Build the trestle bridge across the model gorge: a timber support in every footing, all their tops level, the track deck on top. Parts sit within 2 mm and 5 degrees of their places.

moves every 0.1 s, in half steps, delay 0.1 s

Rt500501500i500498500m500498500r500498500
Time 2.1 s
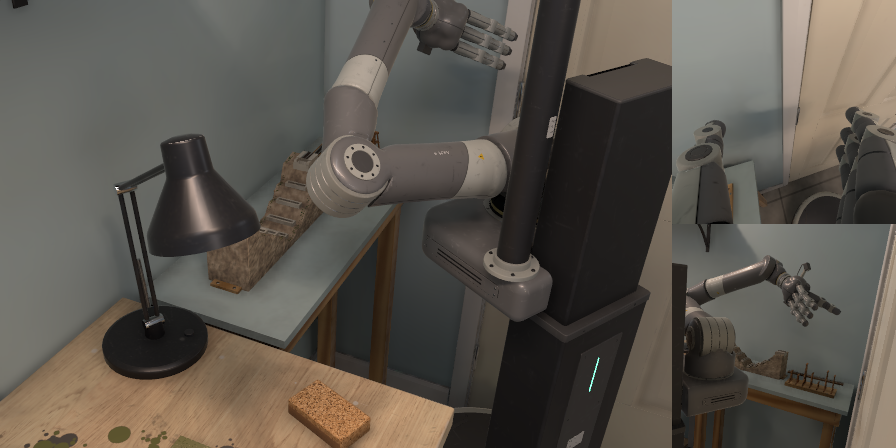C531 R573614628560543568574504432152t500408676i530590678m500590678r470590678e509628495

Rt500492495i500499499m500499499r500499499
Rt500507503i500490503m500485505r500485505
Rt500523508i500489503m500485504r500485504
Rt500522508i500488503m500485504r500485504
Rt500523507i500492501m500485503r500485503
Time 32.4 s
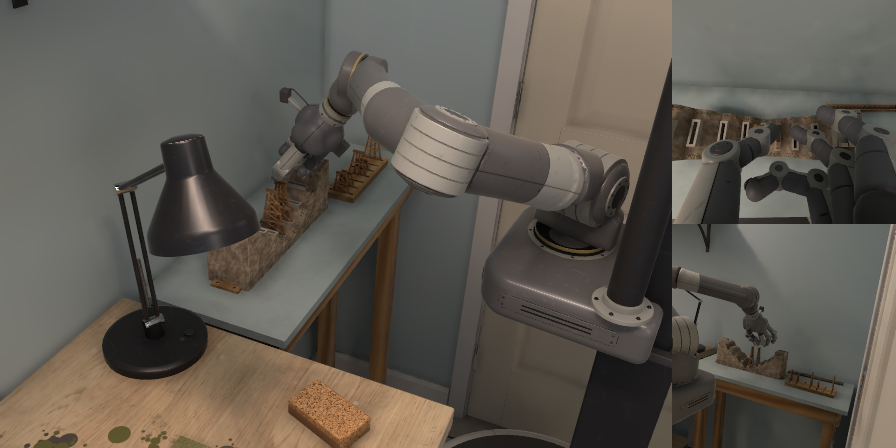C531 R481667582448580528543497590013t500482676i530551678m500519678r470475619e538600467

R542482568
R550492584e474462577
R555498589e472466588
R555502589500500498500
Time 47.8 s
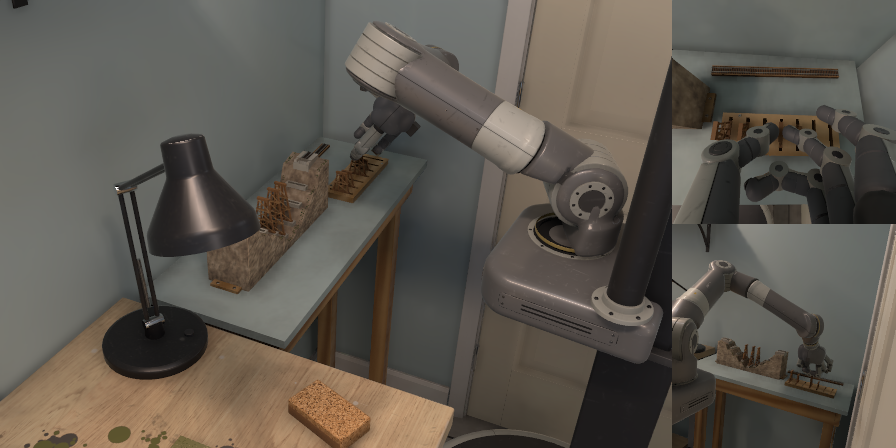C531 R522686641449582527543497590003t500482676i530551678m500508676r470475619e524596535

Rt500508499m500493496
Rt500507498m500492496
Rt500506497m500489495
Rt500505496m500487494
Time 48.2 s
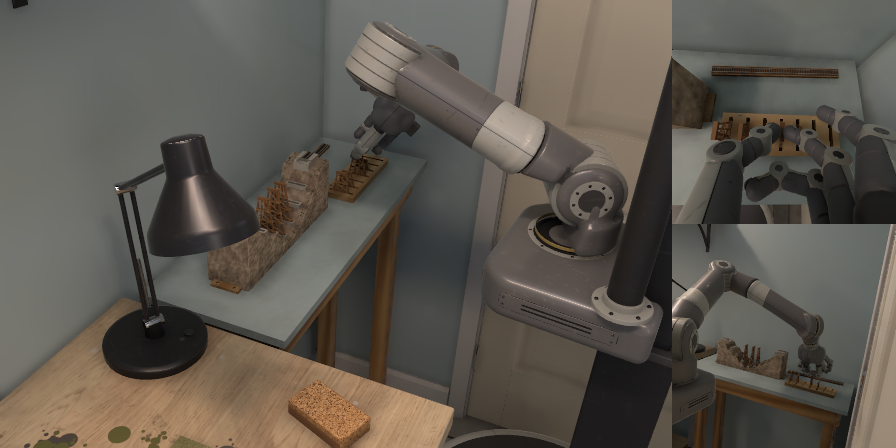C531 R522686641449582527543497590001t500484677i530551678m500509676r470475619e524596535

hold
hold
hold
R500488500
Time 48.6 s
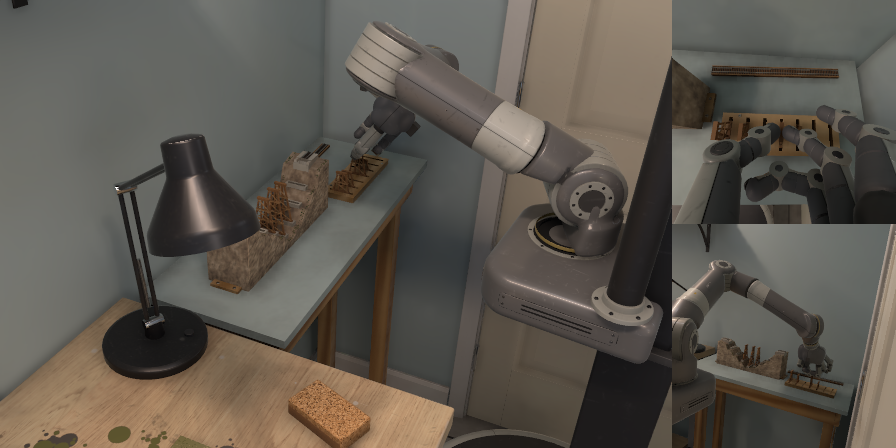C531 R522686641449582527543497590001t500483676i530551678m500507676r470475619e524596535

R500472500e504490492
R500454500e507482486
R500438498e513472483
R500418500
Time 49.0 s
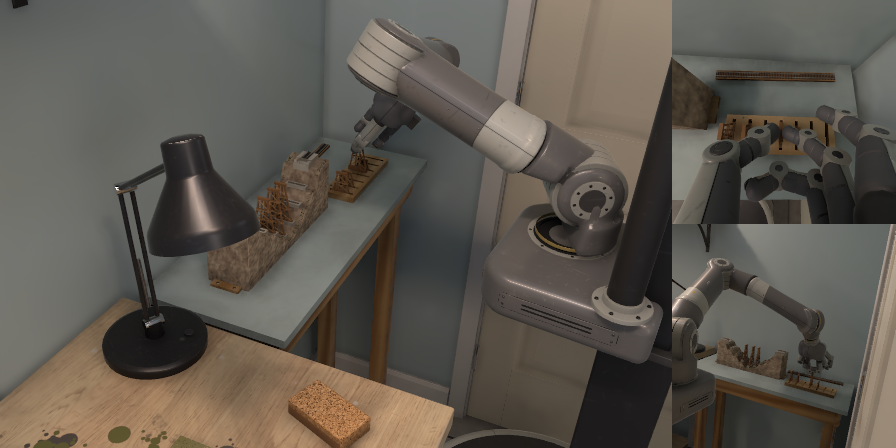C531 R521678641449582527543497590001t500483676i530551678m500507676r470475619e525592532

R498404498
R493406490
R485416477e518470457
R470438459e507486444
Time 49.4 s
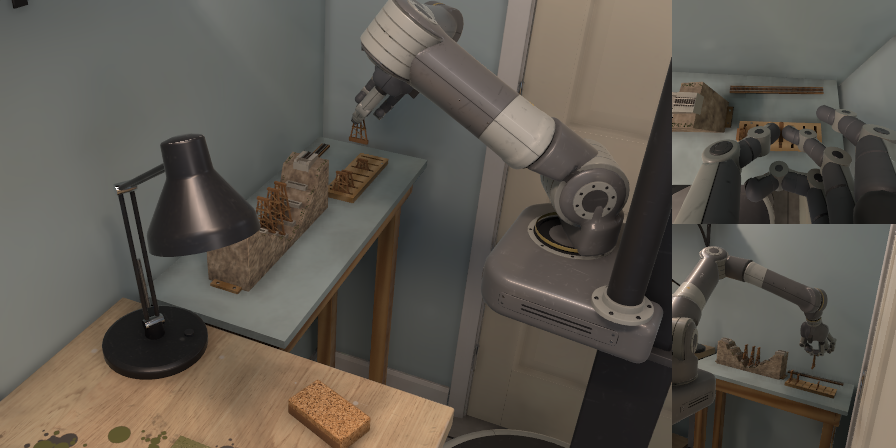C531 R521658639449582527543497590001t500483676i530551678m500507676r470475619e530582525

R459462442500500502500e502496430
R448484427500498504500e498508416
R444496419500498506500e495520410
R442500415
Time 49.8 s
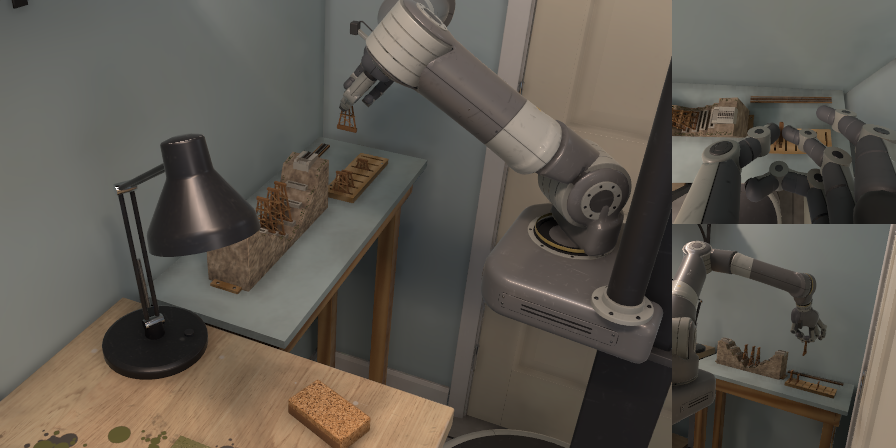C531 R511651625447581527543497590001t500483676i530551678m500507676r470475619e530584507

R442502415500500504500
R442502415500498506500
R442502415
R442500417500500502500e510546413
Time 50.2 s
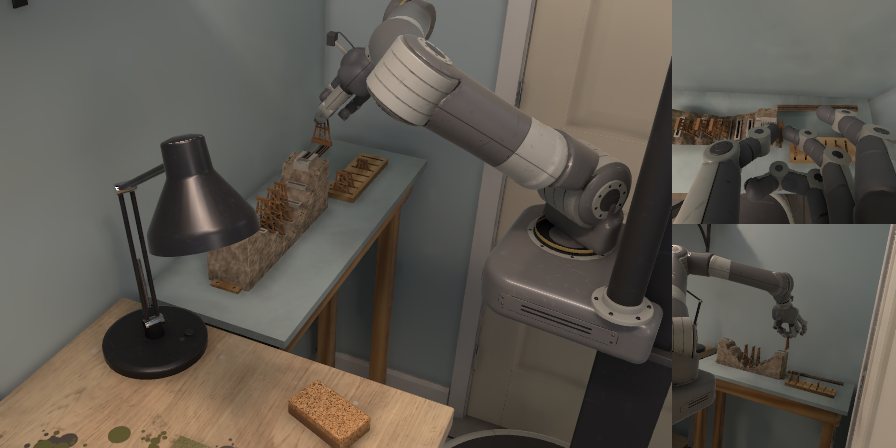C531 R497651606445579528543498590001t500483676i530551678m500507676r470475619e531591486

R444504421e510550419
R452514432e509546437
R465528450
R478550469
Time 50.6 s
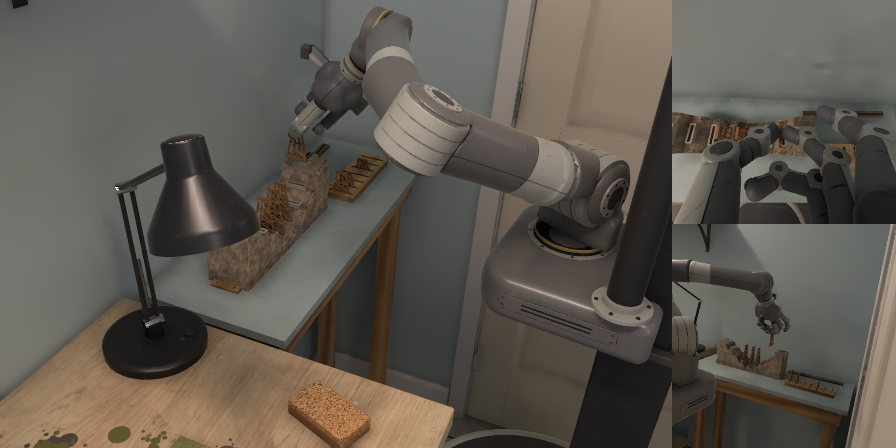C531 R486653590444578528543498590001t500483676i530551678m500507676r470475619e533602471

R489566487
R498566496
R500556500
R502540500
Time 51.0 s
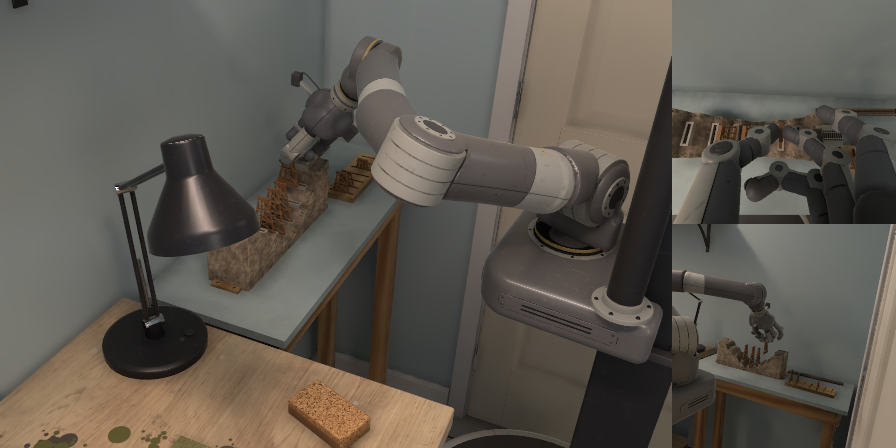C531 R484666587444578528543498590001t500483676i530551678m500507676r470475619e531610469

R500524500
R500512500
R500506500
hold
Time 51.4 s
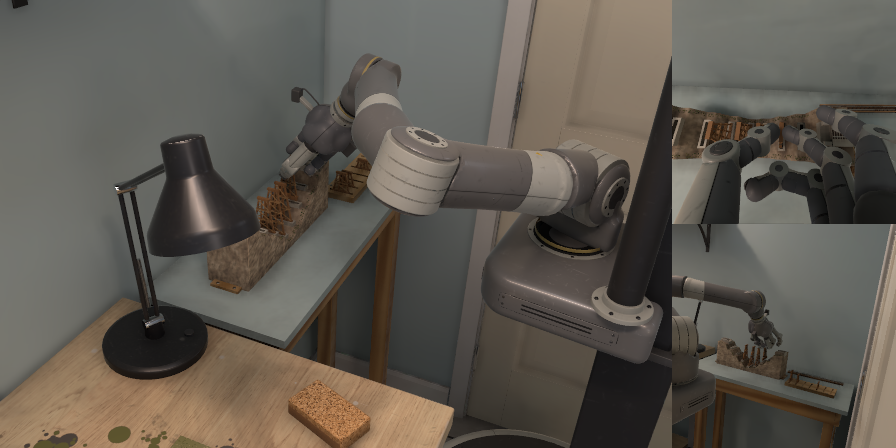C531 R484671587444578528543499590001t500483676i530551678m500507676r470475619e530611469

R502502502
hold
R500500500
hold
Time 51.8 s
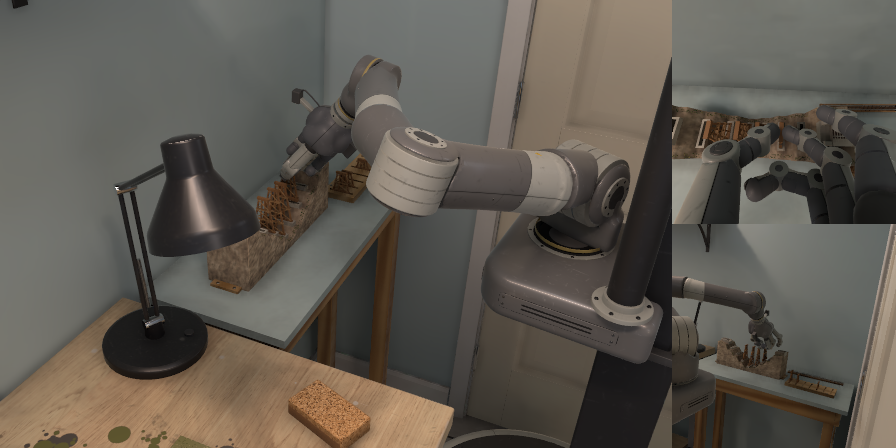C531 R484672587444578528543499590001t500483676i530551678m500507676r470475619e530611470

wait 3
R502500502
R502502502
R500506502e496510500
R500508500
R500506500
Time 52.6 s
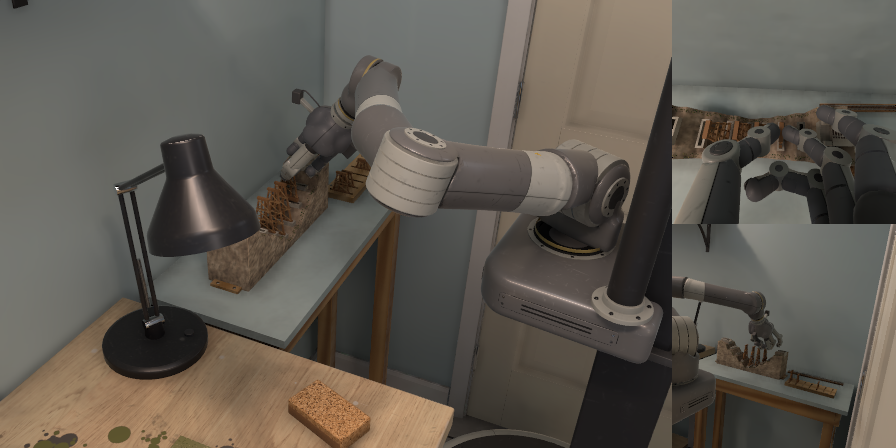C531 R484673587444578528543498590001t500483676i530551678m500507676r470475619e529613470

R502502500
R504502500
R504504500500498502500
hold
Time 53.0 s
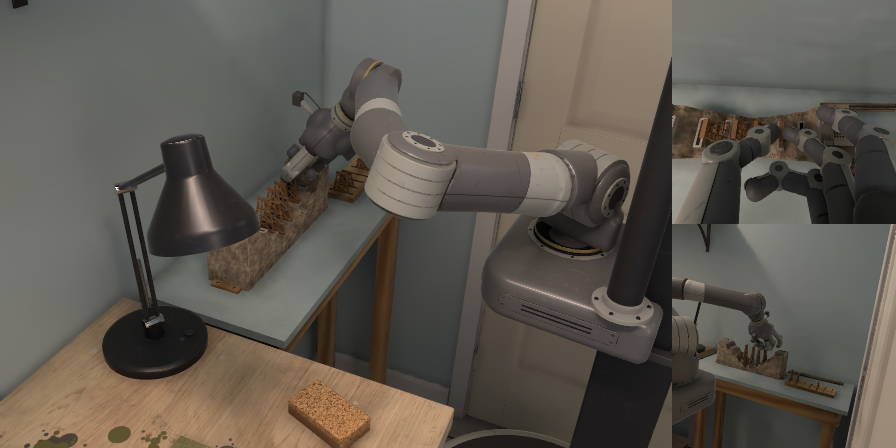C531 R484673587444578528542498591001t500483676i530551678m500507676r470475619e529613470

R502502500498498500500
R502504500
R498504502498500498500
R496504502498500496500
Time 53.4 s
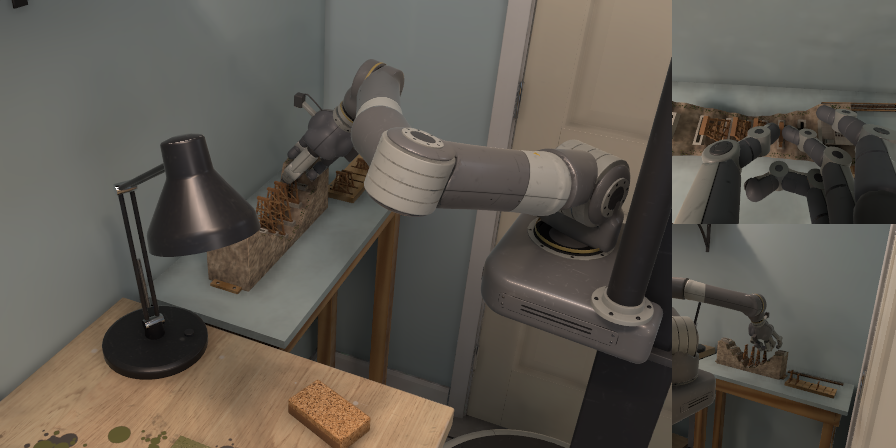C531 R485674587443578526541499591001t500483676i530551678m500507676r470475619e529612471

R494502502498500496500
R494502504498500494500
hold
hold
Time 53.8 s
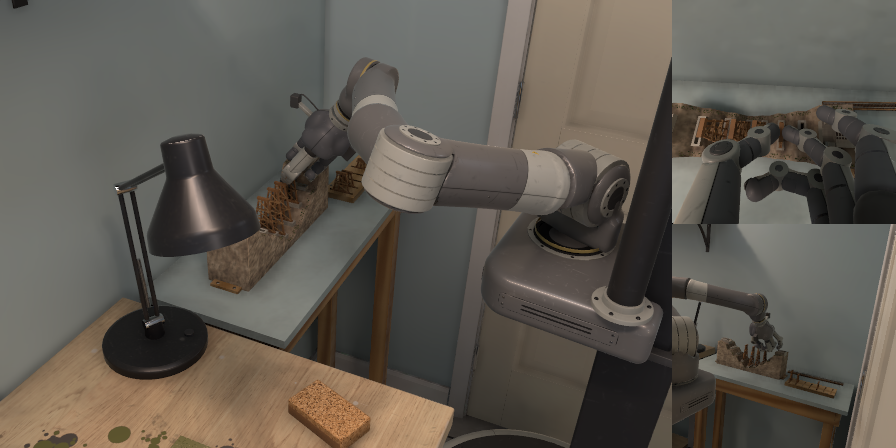C531 R484675588446581525541499591001t500483676i530551678m500507676r470475619e528612472

hold
Rt500501501m500508501
hold
Rm500507500
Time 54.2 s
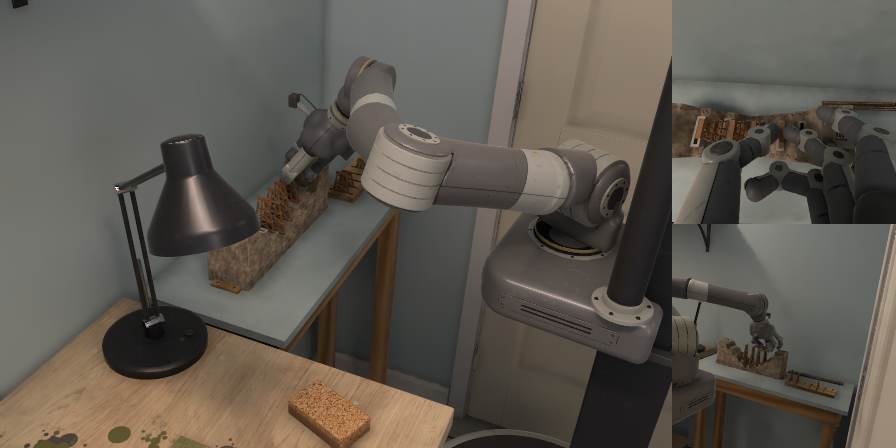C531 R484675588446581525541499591006t500483676i530551678m500512676r470475619e528612472

Rm500508500
Rm500505501
Rm500503502
hold
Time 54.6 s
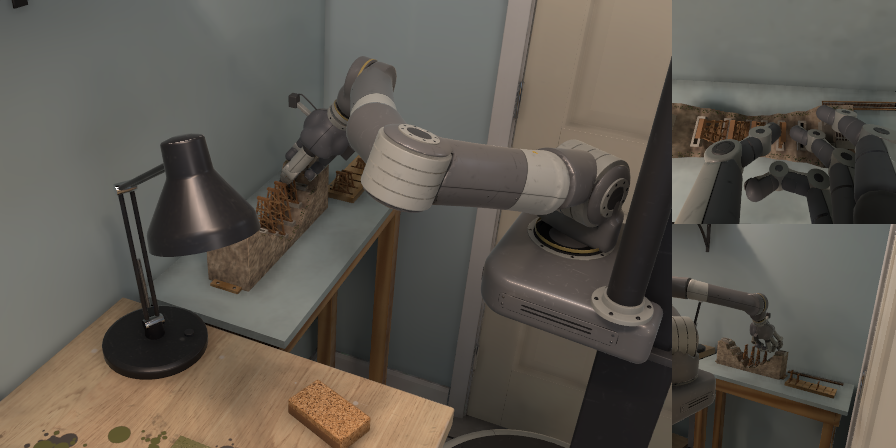C531 R484675588446581525541499591012t500484676i530551678m500519678r470475619e528612472

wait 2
R500486500t500500499
R502472502
R506460508
R513456515500500498500
